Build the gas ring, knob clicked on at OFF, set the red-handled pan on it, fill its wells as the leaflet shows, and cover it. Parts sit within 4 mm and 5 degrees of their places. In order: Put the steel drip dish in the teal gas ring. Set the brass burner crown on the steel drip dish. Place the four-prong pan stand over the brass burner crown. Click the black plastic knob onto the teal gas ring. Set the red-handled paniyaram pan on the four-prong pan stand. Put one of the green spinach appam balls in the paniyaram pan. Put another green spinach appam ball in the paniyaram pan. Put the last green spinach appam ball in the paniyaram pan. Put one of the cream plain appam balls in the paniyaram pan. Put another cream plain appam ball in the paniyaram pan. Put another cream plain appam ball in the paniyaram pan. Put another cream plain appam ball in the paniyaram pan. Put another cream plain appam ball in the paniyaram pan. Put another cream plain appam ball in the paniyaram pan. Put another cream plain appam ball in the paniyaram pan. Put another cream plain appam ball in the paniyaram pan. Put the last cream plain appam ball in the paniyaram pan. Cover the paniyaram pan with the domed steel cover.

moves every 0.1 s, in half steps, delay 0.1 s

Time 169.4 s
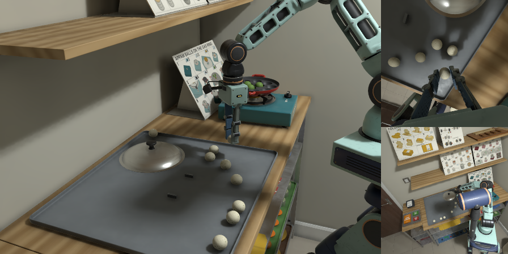C522 R532622537499600499469501595033e608506552

R543454589500526500500
R545452592500530500500
R544450590500532500500e551482499
R543452589501534497500e544486499
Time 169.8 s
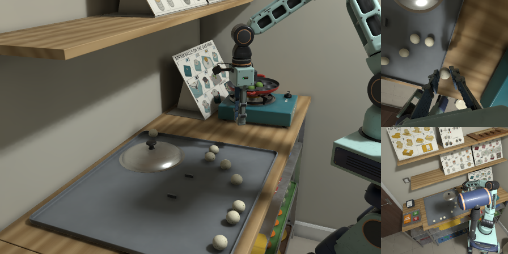C522 R541612557499600499490501599033e621501551

R541452590501536497500e537488496
R540454588502538499500e532490494
R543456589502538499500
R544460590500536500500
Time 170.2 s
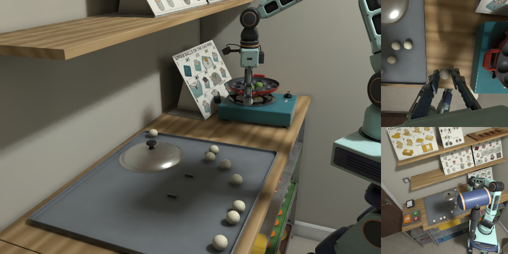C522 R550602577499600500517501598033e629499550

R547466595500536500500
R549476594502534499500
R550488596502532499500
R552498595502530499500
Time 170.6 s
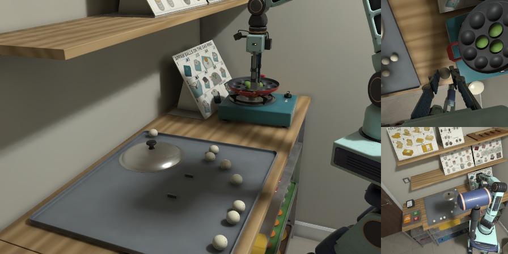C522 R560595598499600500543501590033e633500554

R552510592500526500500
R549516583500522500500
R539520563502518499500e511518533
R526520542502512499500
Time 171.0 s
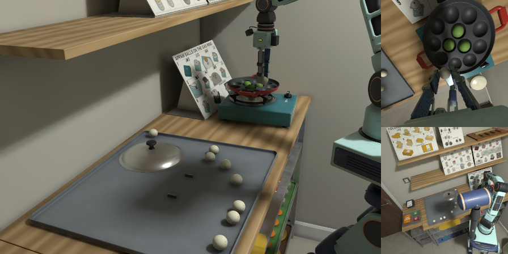C522 R571597617499600499559501581033e635504561

R514528522
R504534507
R497530499
R499522498
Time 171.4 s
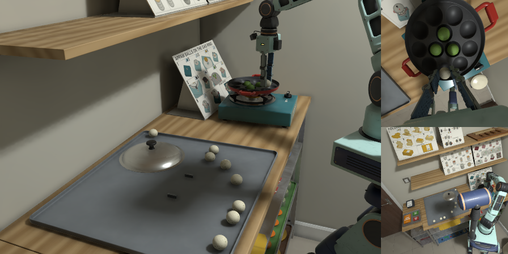C522 R573604621499600499562501578033e635506564

R499516498
R500510500500500500506
hold
R500502500
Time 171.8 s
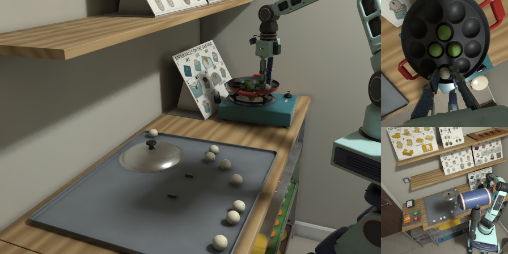C522 R573607621499600500562501578037e635507565

R500500500
hold
hold
hold
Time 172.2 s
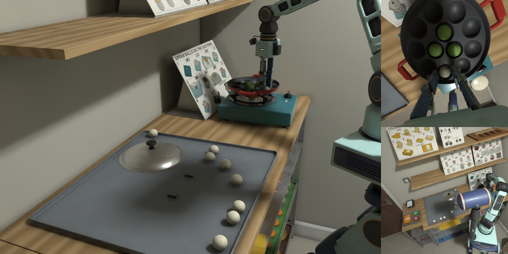C522 R573607621499600500562501578039e635507565

hold
hold
R500480500
R499462498500500500504
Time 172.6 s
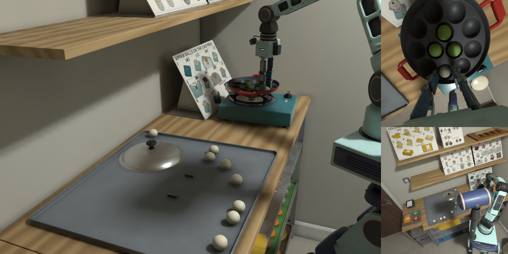C522 R573606621499600500562501578039e635506564

R497458492
R494464483
R486474455
R477486425
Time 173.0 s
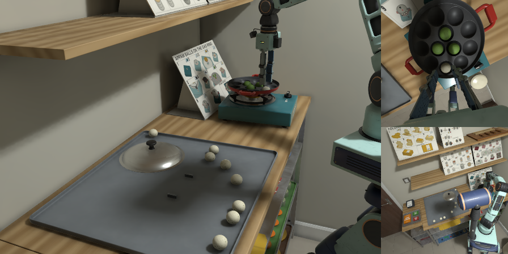C522 R572598618499600500562501578043e635503559

R470496406500496500500
R468500400500492500500
R467502398499490498500
R465504395499490498500e495482458
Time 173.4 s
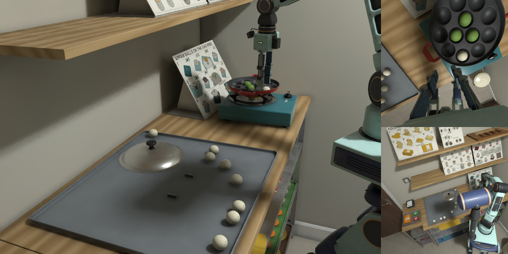C522 R566597598499600500559500581043e634496547

R466506396500490500500
R468506400498490501500
R467506398497488499500
R467508398497488499500
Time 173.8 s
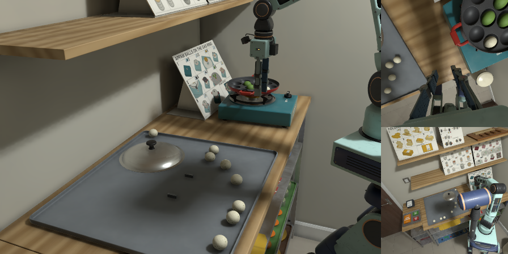C522 R559598575500600500553500585043e632493539

R465510395498488501500
R466508396498488501500
R467508398500486500500
R467508398500486500500
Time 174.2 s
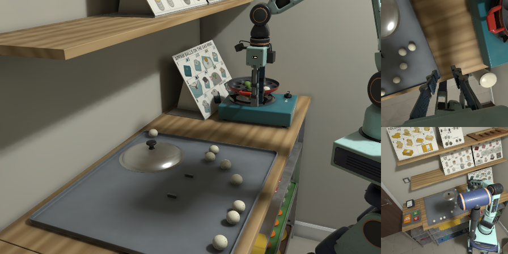C522 R552600552500600500544500590043e629492533

R466508396497486499500
R466510396497486499500
R466510399498486501500e468510506
R467508398498484501500e464512506
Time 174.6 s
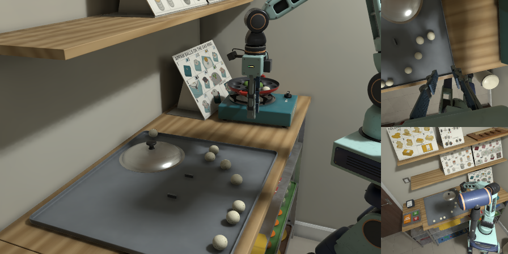C522 R545602529500600500534500594043e623493532

R467508398498484501500e457514503
R466508396498486501500e448516499
R465508395498486501500
R466508399498486501500
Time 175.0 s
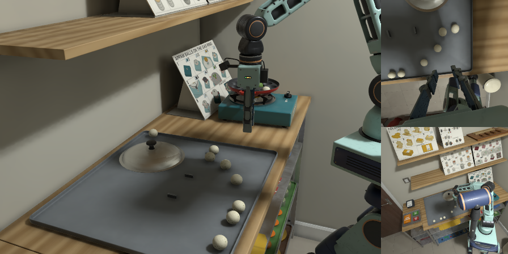C522 R538604506500600499524500597043e612497532

R466508396498486501500
R466510396500486500500
R466514396499488503500
R467518398498488501500
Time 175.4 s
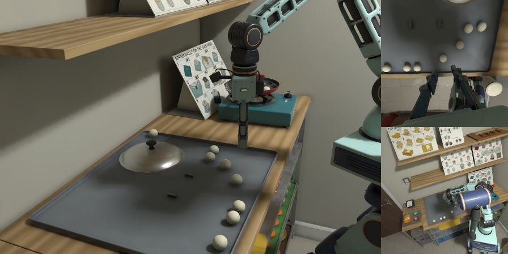C522 R531606483501600500513500599043e598503526

R468522400498488501500
R467528401499490503500
R467532398499490503500e435548453
R467532401498490501500
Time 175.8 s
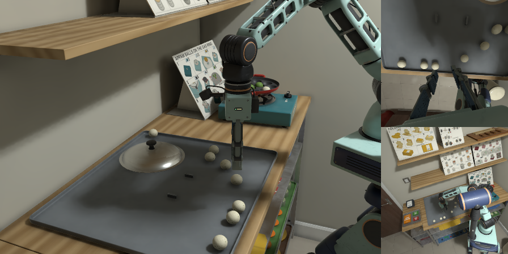C522 R524611461501600500505500600043e583512516

R466534403498490501500
R466536403498492501500
R469536409499494503500
R471536412
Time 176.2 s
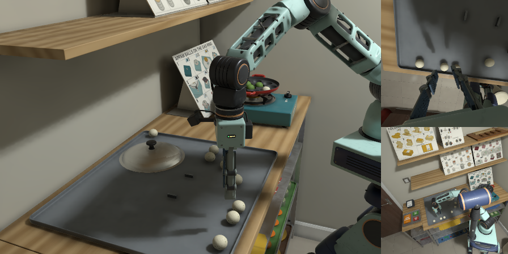C522 R518619440501600499499501600043e572525502

R476530428
R480522444
R485516465
R491512475
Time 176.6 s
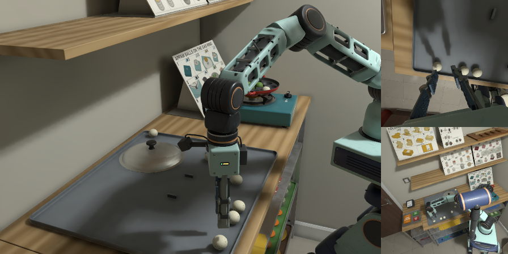C522 R513625425501600500498500600043e568534490

R494506483
R494504487
R497504492
R498504497
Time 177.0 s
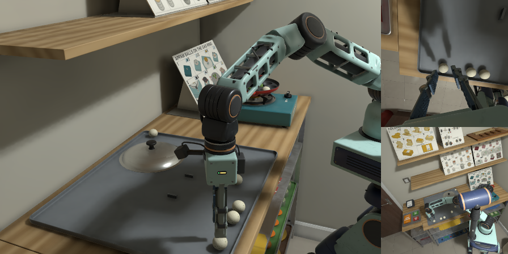C522 R512627422500600499498501600043e567536488

hold
R499500498
hold
R500500500
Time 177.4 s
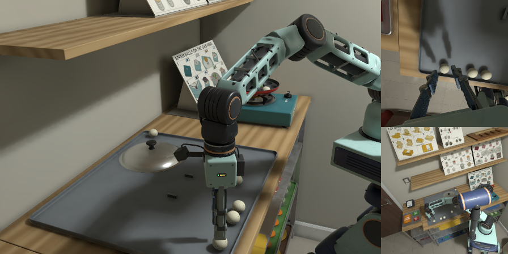C522 R512627421500600499498501600043e567537487

hold
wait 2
R500518500
R500534500498498501500
R500538500
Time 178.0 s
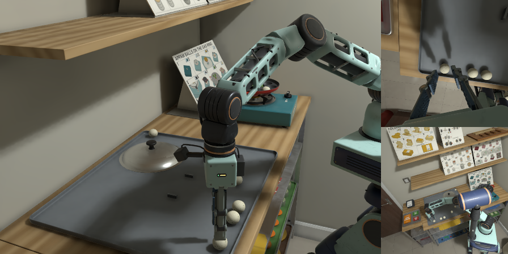C522 R512630421500600499498501600043e567538487

R498528501
R500522500
R500516500e492514503
R500510500e495510503
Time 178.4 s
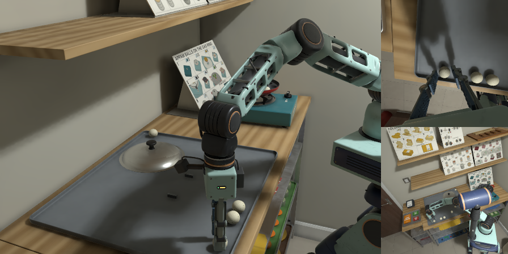C522 R512636421500600499497501600043e565540488

R500506500
hold
hold
R498500501500500500493
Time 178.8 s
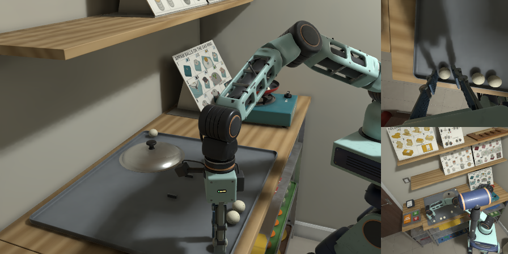C522 R512637421500600498497502600043e565541488

hold
R500500500
hold
hold
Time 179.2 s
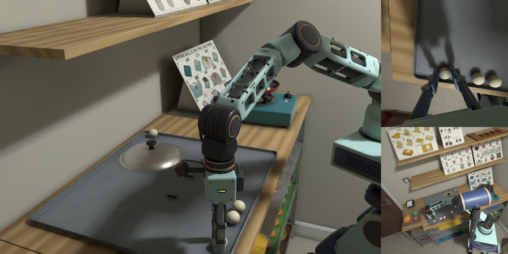C522 R512637421500600498497502600036e565541488

hold
hold
R500500500500500500497
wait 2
R500496500
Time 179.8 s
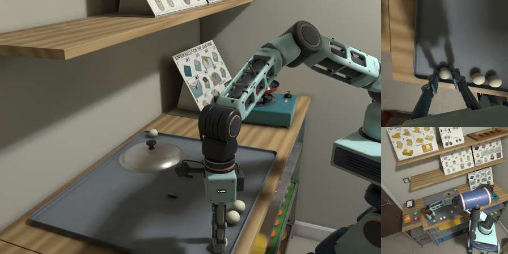C522 R512637421500600498497502600033e565541488

R500484500
R500470500
R500462500
R500462500
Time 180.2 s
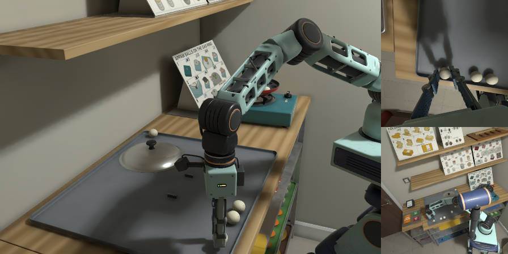C522 R512631421499600498497502600033e566538488

R500470500
R500478500
R502488499
hold
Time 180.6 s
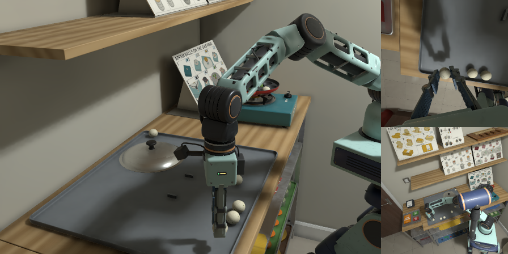C522 R512626421499600498497502600033e568536488

R500500500
hold
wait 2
R509494523
R520488551
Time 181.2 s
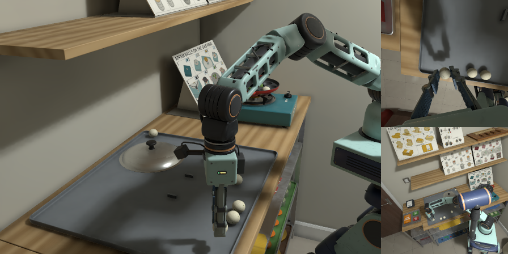C522 R512626422500600498497502600033e568535490

R528480579500502500500
R533480595501504497500e525442581
R536480600501506497500e532444582
R539480601502508499500e542444575
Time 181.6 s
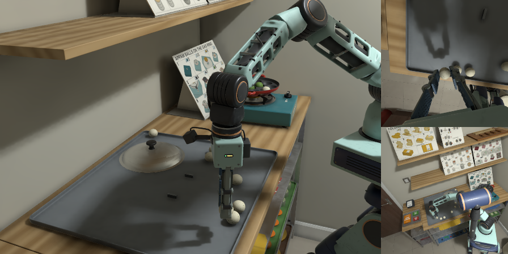C522 R518622439500600498499502600033e574522506

R539478601502508499500
R539478601501508497500
R539480601501510497500
R539480601502510499500
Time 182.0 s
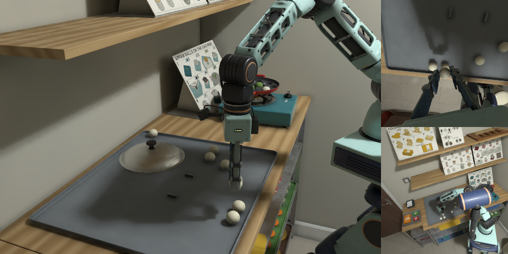C522 R526618461499600499505502600033e586510520

R538478599502508499500
R537478602501510497500
R538478599501512497500e568466538
R540478598502512499500e568470531
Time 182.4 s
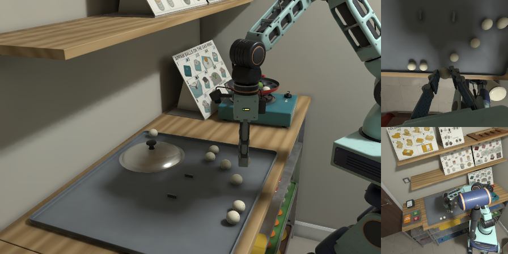C522 R534613483499600499513502599033e601501529

R538478596502510499500e571470520
R538476599501510497500
R538476596501512497500
R538478596502512499500
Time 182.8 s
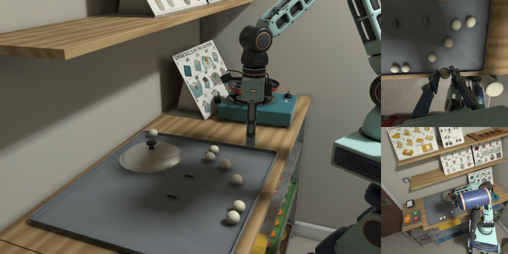C522 R542608505499600499521501598033e617495532

R538478599502512499500
R537478597501514497500
R539480601501514497500
R538480599502512499500
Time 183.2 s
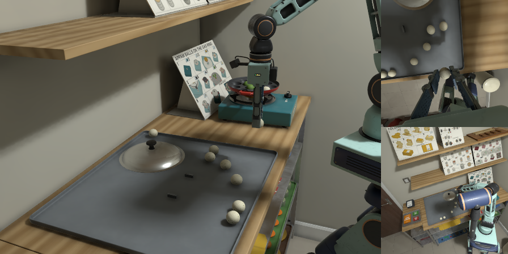C522 R550603527500600499531501595033e629491528

R535482598502512499500
R533484602502514499500
R534486604500512500500e517500516
R533486602500512500500
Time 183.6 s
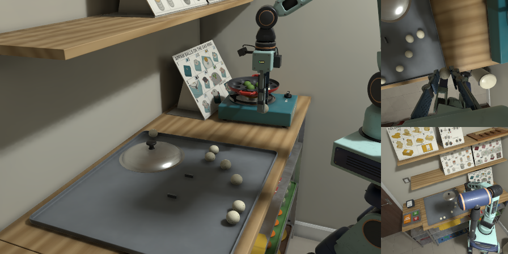C522 R557599549500600499540501592033e634490528

R533488602502512499500
R530490601502512499500
R529492604502512499500
R531494603502510499500
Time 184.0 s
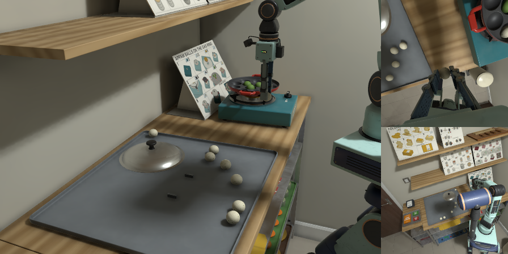C522 R564597572499600499548501588033e636492535

R531494603503510501500
R529494604503510501500
R529496604502510499500e511524559
R529498607500510500500
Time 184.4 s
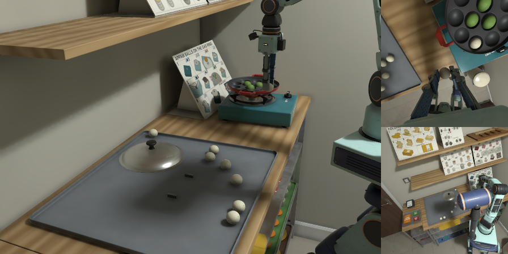C522 R570595594499600500554501584033e637496547

R529500604500508500500
R528500602502508499500
R527504601503508501500
R525510593503506501500
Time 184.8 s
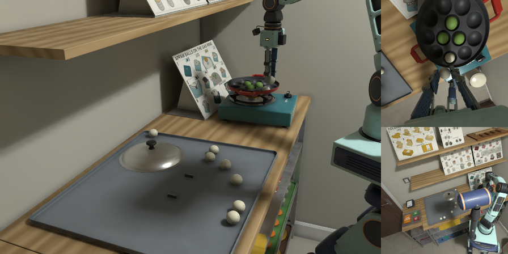C522 R576596617500600499560501580033e638503560

R522516578502506499500
R512522554
R505530527
R501536509
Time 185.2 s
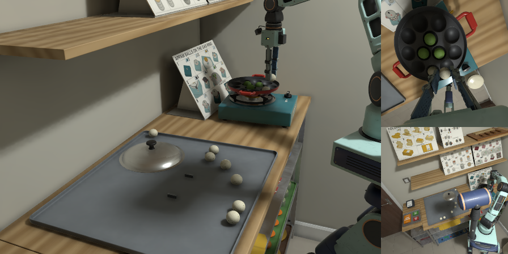C522 R580600632500600499562501578033e637510569

R500532500
R499524498
R499514498
R499508498501500502506
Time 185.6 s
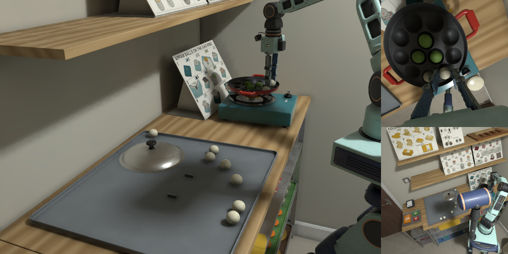C522 R580606633500600500562500578033e637510570

R500504500
R500502500500500500500
R500500500
hold
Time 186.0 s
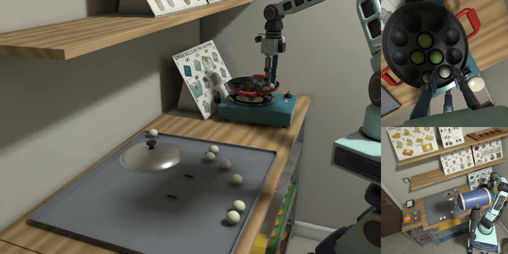C522 R580607633499600500562500578039e637510570

hold
hold
hold
R500482500
R499462498
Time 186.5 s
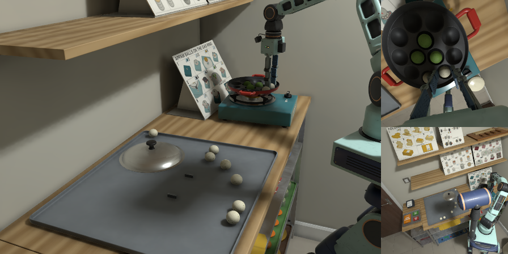C522 R580605633500600500562500578039e637510569

R497458495
R492464486500496500504
R475474464501490502500e503482479
R461484437502486503500e503476467
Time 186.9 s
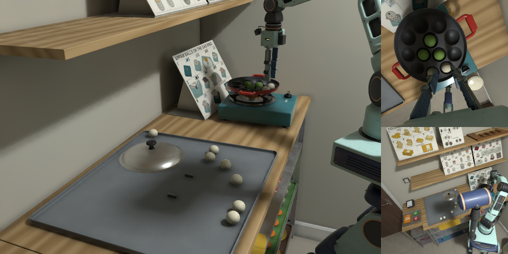C522 R578598629499600500560500580043e638507565

R450490420503482505500e500470458
R444494410503480505500
R440498408501476506500
R440500408503474508500
